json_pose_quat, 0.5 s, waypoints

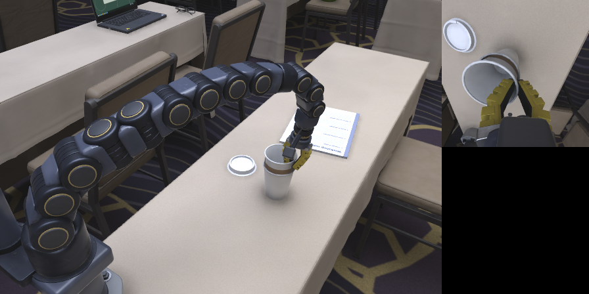R 524 -196 891, 2 13 -99, 0 -99 -13, 0. Camera -185 -460 1483, 66 45 -60, 56 -83 0
{"arm": {"position": [0.524, -0.196, 0.891], "rotation": [0.064, -0.998, -0.001, -0.011], "gripper": 0.000}}

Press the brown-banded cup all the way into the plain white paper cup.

{"arm": {"position": [0.524, -0.195, 0.892], "rotation": [0.066, -0.998, -0.002, -0.011], "gripper": 0.014}}
